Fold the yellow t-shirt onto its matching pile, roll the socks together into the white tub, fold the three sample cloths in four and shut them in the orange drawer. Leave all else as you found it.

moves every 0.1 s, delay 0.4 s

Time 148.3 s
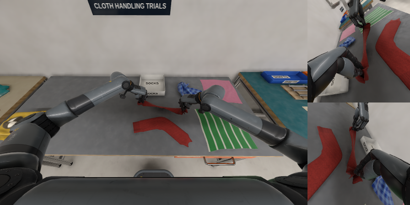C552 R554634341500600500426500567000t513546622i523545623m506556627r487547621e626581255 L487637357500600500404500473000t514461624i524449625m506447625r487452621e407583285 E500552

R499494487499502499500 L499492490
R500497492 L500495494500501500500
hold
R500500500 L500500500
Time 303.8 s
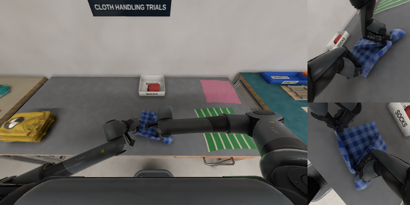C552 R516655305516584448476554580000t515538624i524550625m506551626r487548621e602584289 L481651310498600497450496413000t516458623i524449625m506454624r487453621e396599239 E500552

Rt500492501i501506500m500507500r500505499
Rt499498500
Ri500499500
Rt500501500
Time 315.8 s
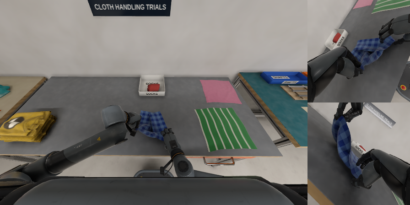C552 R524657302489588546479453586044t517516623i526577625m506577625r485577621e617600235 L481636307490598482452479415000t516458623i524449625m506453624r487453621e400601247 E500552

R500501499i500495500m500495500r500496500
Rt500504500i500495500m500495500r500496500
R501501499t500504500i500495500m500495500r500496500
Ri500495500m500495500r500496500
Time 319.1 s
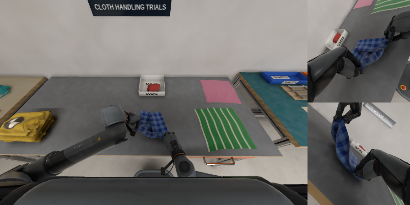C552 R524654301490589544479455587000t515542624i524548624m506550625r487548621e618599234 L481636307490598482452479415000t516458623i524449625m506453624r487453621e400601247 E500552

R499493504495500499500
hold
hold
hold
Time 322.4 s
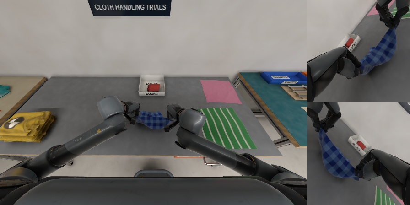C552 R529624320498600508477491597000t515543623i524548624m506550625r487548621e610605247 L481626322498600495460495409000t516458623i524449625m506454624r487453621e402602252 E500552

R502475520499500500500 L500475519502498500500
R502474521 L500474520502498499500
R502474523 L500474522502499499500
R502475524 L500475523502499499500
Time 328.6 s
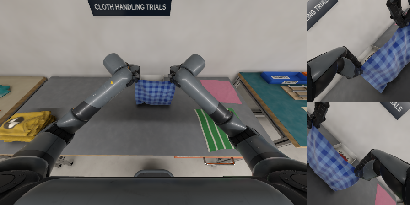C552 R535603370497599514480486597000t515543623i524548624m506550625r487548621e595600279 L481605371504599514472514405000t516459623i524449625m506454624r487453621e415596281 E500552

R500516478498501499500 L500516478
R499516479498501500500 L499515479498500500500
R499516479498500500500 L499517479498500500500
R499516480498500500500 L499516480498499501500
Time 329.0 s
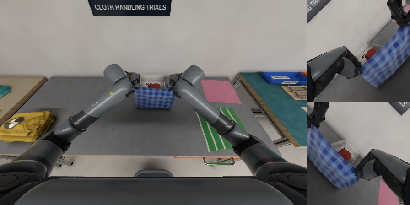C552 R535610361497599512481488597000t515543623i524548624m506550625r487548621e598604272 L481612362503599511473512405000t516459623i524449625m506454624r487453621e413600274 E500552

R499516481498501499500 L500517481498499501500e495503486
R500516482498502499500 L500516483498499501500
R500516482497501500500 L500516483498498500500
R499515483497501500500 L499515483497498500500
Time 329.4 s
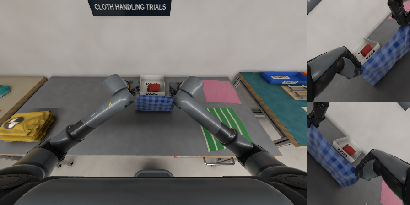C552 R535617352498600509482491598000t515543623i524548624m506550625r487548621e600607265 L481619353502600509473509404000t516459623i524449625m506454624r487453621e410603267 E500552

R499514483498501499500 L499514484497499501500
R499514484498501499500 L500514484
R500512485497501500500 L500513485498499501500
R500511485497501500500 L500511485497499501500
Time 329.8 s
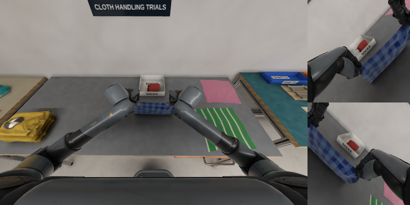C552 R534624343499600506483494598000t515543623i524548624m506550625r487548621e601609258 L480626345501600506475506403000t516459623i524449625m506454624r487453621e409605261 E500552

R500511485497500499500 L500510486496500501500
R499509486496500499500 L500509487496500501500
R499507488496500499500 L499508488496500501500
R499506489496500500500 L499507489496500501500
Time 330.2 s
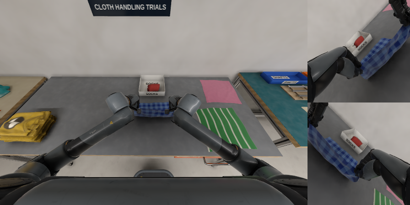C552 R534630336499600503485497599000t515543623i524548624m506550625r487548621e602610252 L480632338500600503477503403000t516459623i524449625m506454624r487453621e408606255 E500552

R500505490496500500500 L500506490496500501500
R500503494 L500503494
R500502498
R500501500499500500500 L500500500
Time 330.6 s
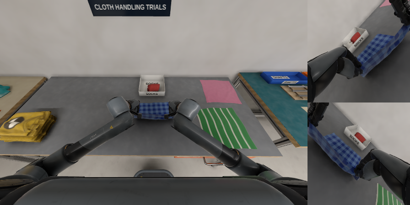C552 R534634330501600497485503599000t515543623i524548624m506550625r487548621e602611249 L480636332499600497477497403000t516459623i524449625m506454624r487453621e407607252 E500552

R500500500
hold
hold
R499500495 L499500495
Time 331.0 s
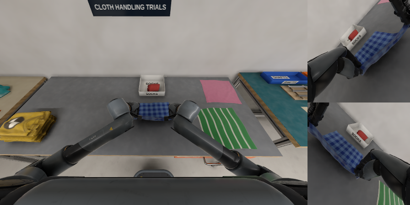C552 R534636327501600494485506599000t515543623i524548624m506550625r487548621e602611248 L480638329498600494477493403000t516459623i524449625m506454624r487453621e407607252 E500552

R498500490 L498501491
R497501487 L498501489
R497500487 L498501489
R498501489500500499500 L497501490499500499500
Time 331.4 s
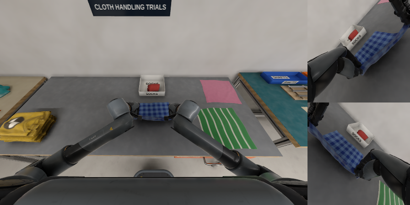C552 R534636327501600493485507599000t515543623i524548624m506550625r487548621e602611248 L480638329498600494477493403000t516459623i524449625m506454624r487453621e407607252 E500552

R498501491 L497501493
R497500494 L497501495
R497500497 L498500497
R498499502498500500500 L498498501499499501500
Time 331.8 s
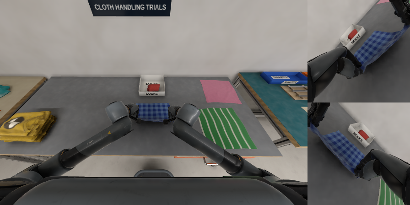C552 R533636323501600493485507599000t515543623i524548624m506550625r487548621e602612245 L479638325498600494477493403000t516459623i524449625m506454624r487453621e406607248 E500552

R499497508497500499500 L498497505497498501500
R499494515494501499500e493500524 L499495511494497501500
R499493522492502499500 L499494516492497501500
R499493526490502499500 L499494520490496502500
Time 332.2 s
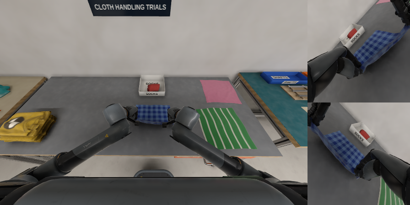C552 R532636320501600493485507599000t515543623i524548624m506550625r487548621e602612243 L478638322499600493477493403000t516459623i524449625m506454624r487453621e405606245 E500552

R499494527490502499500 L500495521490496502500
R499497526490502499500 L500497522490497502500e512496531
R499500526490502499500 L499500522490497502500e511494529
R498503526490502499500 L499502523491496501500
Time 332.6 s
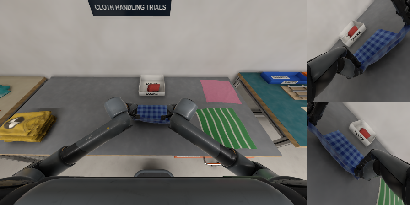C552 R531634325503599485487515598000t515543623i524548624m506550625r487548621e599612253 L477636326498599485480485403000t516459623i524449625m506454624r487453621e407607252 E500552

R498504527491501499500 L499504524491496501500
R499504526492501499500 L499505523491497501500
R499505524492502499500 L500505522491497501500
R499506522492502500500 L500506520492497501500
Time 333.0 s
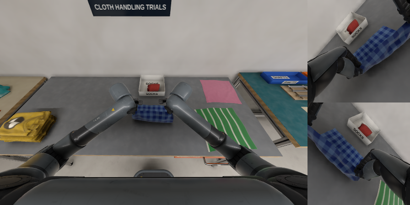C552 R531633336503595470490530595000t515543623i524548624m506550626r487548621e591611266 L477636335496595470486470406000t516458623i524449625m506454624r487453621e413605266 E500552

R499507520493502500500 L499507519493497500500
R499509518494501500500 L499509517494497500500
R499510516494501499500 L499510515494498500500
R499511515495501500500 L499511514495498500500
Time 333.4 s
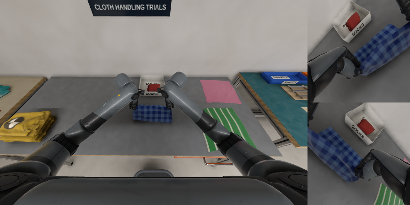C552 R530635347504590457493544590000t515543623i524548624m506550625r487548621e585607278 L477638344496590456491456411000t516458623i524449625m506454624r487453621e419603276 E500552

R500511514496501500500 L499510513496498500500
R500510511496501500500t507533481 L499509511496498501500
R499509509497501499500m500484491 L500508509497498501500
L500505505498499500500
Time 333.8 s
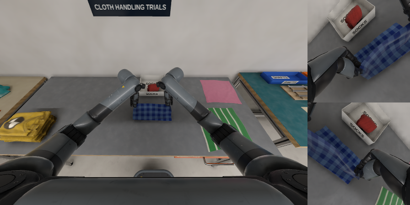C552 R530638355504585447495553584000t515544623i524548624m506551626r487548621e579603286 L476641352497585447495447415000t516458623i524449625m506453624r487453621e425600283 E500552

R500501501
hold
L500499499501500500500
hold
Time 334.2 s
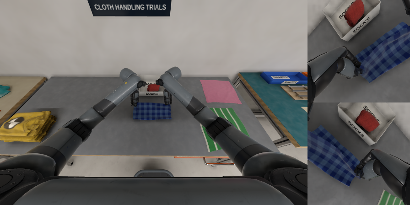C552 R529643360503581441496559581000t514545622i524548624m506552627r487548621e574599290 L476646356499581441498441419000t516458623i524449625m506453624r487453621e429598288 E500552

hold
R501502503499500501500 L500503503499500500500
R501505506498500501500 L500505507
R500507509498500500500 L501506510498499500500
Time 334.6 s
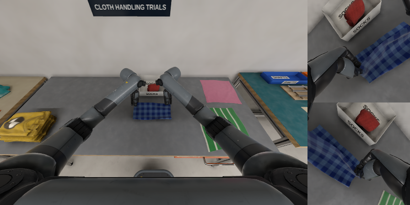C552 R529643360503581441496559581000t514546622i524548624m506552627r487548621e574599290 L476646357499581441498441419000t516458623i524449625m506453624r487453621e430598288 E500552

R500509510498500500500 L501508512498499500500
R500509510498500500500 L501509512498499500500
R500510509498501500500 L501511511498499501500
R500511509498501500500 L501511511498499500500
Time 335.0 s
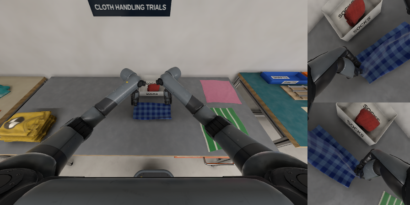C552 R530644361503580440496560580000t514546622i524548624m506552627r487548621e573598291 L476647358499580441498441420000t516458623i524449625m506453624r487453621e431598289 E500552

R501512509498500500500 L500511511498499500500
R500512508 L500512510498499500500
R500511507499500500500 L501511509498499500500
R501509505499500500500 L501510507
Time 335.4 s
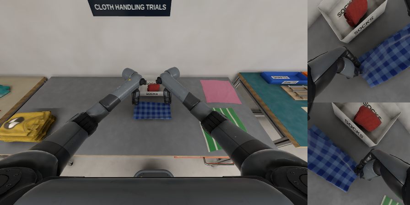C552 R530648365502578437496563578000t514546622i524548624m506552627r487548621e569595295 L476651363499578438499438422000t516458623i524449625m506453624r487453621e436595293 E500552

R500507504499500500500 L501508505
R500504502 L500505502500499500500
hold
hold
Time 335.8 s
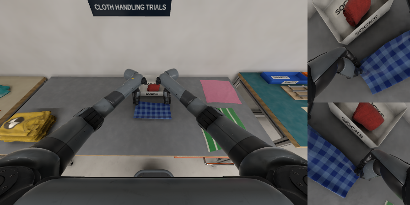C552 R530653369502576435497565576000t514546622i524548624m506552627r487548621e564591298 L476656367500576435500435424000t516458623i524449625m506453624r487453621e443591297 E500552

L500499500
hold
hold
R500500498 L500500499
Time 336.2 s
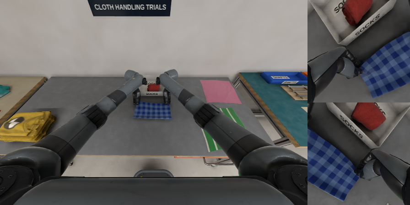C552 R530655370502575434496566575000t514546622i524548624m506552627r487548621e561589299 L476658369501575434501434425000t516458623i524449625m506453624r487453621e446590298 E500552

R500501496 L500500497
R500501494 L500500496
R500501494 L500500497
hold
hold
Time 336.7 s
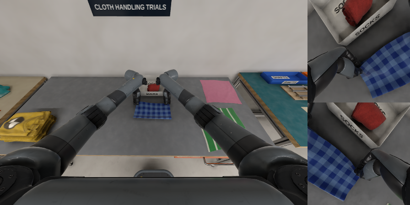C552 R530655369502575434496566575000t514546622i524548624m506552627r487548621e562590299 L476658368501576434501434425000t516458623i524449625m506453624r487453621e445590298 E500552

hold
hold
Rt507529484i498481490m500486492r500501500 Lt505470484i498522489m500508495r500498500
R501499500t505511494i500497498m500497496r499509501 Lt503487494i499508496m500495500r499492500
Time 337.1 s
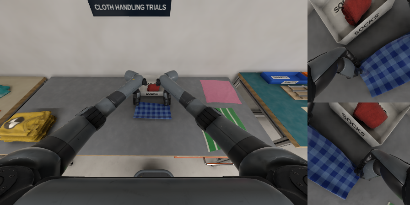C552 R530656368502575434497566575000t514546622i524548624m506552627r487548621e563592298 L476658368501576434501434424000t516458623i524449625m506453624r487453621e444591298 E500552

Rt503488500i501512501m500511498r499516501 L500499500t501510500i501489500m500484502r498482500
Rt502478502i502521500m500516498r498518500 Lt501520502i502482500m500478501r498478501
R500499500t503476502m500517499 L499498500t501521501i502481499m500480500r499486500
Rt501486501m500509500r499508499 Lt500513500i501488499m500490499r499494500
R500498500 Lt500503500i500497500m500497500
R500498500t499500500r500502500 L500498500
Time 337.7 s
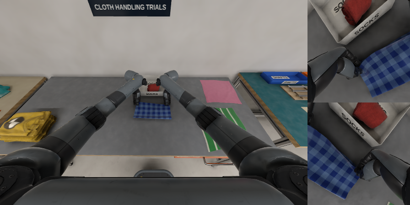C552 R530656368502575434496566575000t515544621i524552624m506556626r487556622e564592298 L476658368501575434501434425000t516458622i524446625m506448624r487444621e444591298 E500552

R500498501t500501500m500499500 Lt500499500m500501500
R500498501 L500498501
R500497501501500500500 L500497502
R500497502 L500496502501501500500
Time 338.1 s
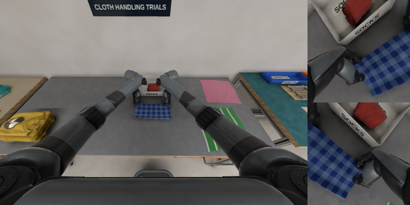C552 R530655368502575434496566575031t517523623i526570624m506571625r485569621e564592298 L476658368501575434501434425032t517478623i526429624m506429625r485430621e444591298 E500552

R500496503501500500500 L500496502
R499495503502500500500 L500496502502500500500
R500496503502500500500 L500495503
R500496503502500500500 L500496503502500500500
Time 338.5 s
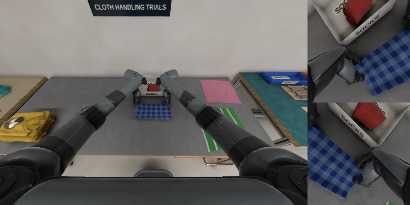C552 R530654368502576435497565576030t517524623i526570624m506570625r485570621e564592298 L476657368501575434501434425030t517476624i526430625m506430625r485430621e444590298 E500552

R500495503503500500500 L500495504504500500500
R500495503505500500500 L500495504505500500500
R500495504506500501500 L500494504505500500500
R500494504506500501500 L500494504506500500500
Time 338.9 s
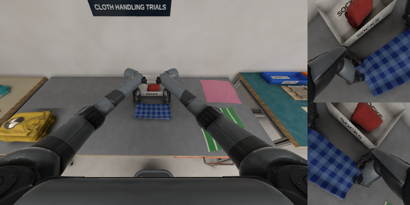C552 R530653370502577437497564577030t517524623i526570624m506570625r485570621e564591298 L476655369501577436501436423030t517477624i526430625m506430625r485430621e443590298 E500552

R500494504506500500500 L500494504507500501500
R500494503507500500500 L500494504507500501500
R500494503507500500500 L500494503507500500500
R500494501507500500500 L499493502507500500500
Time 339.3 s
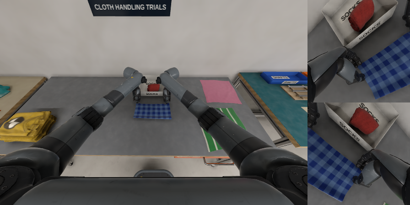C552 R530651371502581442496558581030t517524623i526570624m506570625r485570621e567593297 L476653371501581441500441419030t517477624i526430625m506430625r485430621e441591297 E500552

R499493500507499501500 L499493500507500500500
R501493499507499501500 L499493499507501500500
R503492499507498500500 L498493499507504500500
R503492498507497500500 L499492499506506500500
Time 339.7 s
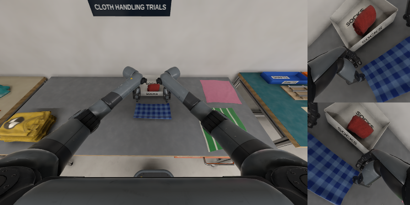C552 R530648373502587450496550587030t517524623i526570624m506570625r485570621e570595295 L476651373500587450501450413030t517477624i526430625m506430625r485430621e437593295 E500552

R503492497506495500500e515503493 L497492498506508499500
R505492496506494501500 L497492498507510499500e483501492
R506491496507494501500 L496491497508512499500
R506491495508494501500 L496490497507513499500
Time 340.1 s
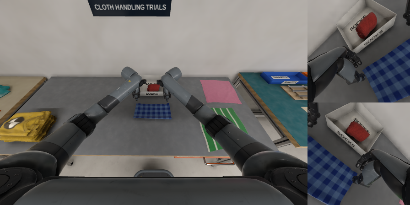C552 R530645374502592460494540591030t517524623i526570624m506570625r485570621e574598291 L476648374499592460498460408030t517477624i526430625m506430625r485430621e433596291 E500552

R507490494508493501500 L495491496507513498500
R507491494507493501500 L495491496507513498500
R504494496504495501500 L497495497504509499500
R501498499 L499498499
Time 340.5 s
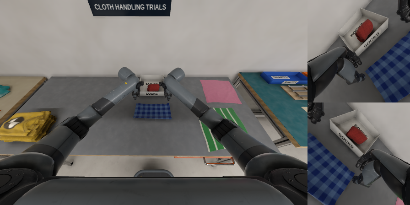C552 R532642372504595470486530594030t517524623i526570624m506570625r485570621e581600287 L474644373495595470484470406030t517477624i526430625m506430625r485430621e426596288 E500552

hold
hold
R503499497500499500500t500498500i500502500m500502500r500502500 L500500499501503500500r500499500
R507497494501497500500 L501500497502507499500
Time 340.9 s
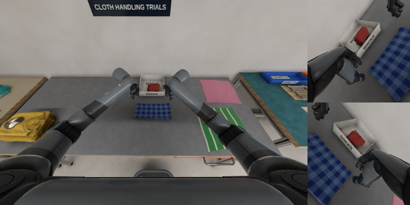C552 R535638371505598480477520595030t517524623i526570624m506570625r485570621e587602283 L472641372492598480467479408030t517477624i526430625m506430625r485430621e420597284 E500552

R510496493502495501500 L501500495502510499500
R510495492503495501500t500499500 L501500494502511499500
R512495491503494501500 L501500495503512498500
R513495490502493501500 L502501494503514498500
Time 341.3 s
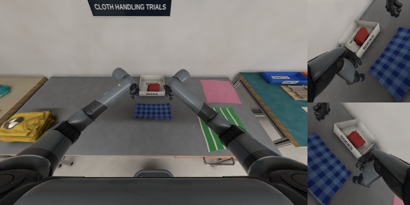C552 R535638370505598480476520595031t517524623i526571625m506570625r485570621e588602282 L472641372492598481465479409030t517476624i526430625m506430625r485430621e420597284 E500552

R514495489502493501500 L502502493502515498500m500499500
R516495488502493501500 L502502493502515498500
R517494488503492501500 L502501493502516498500
R518493488503492502500 L502502492502517498500
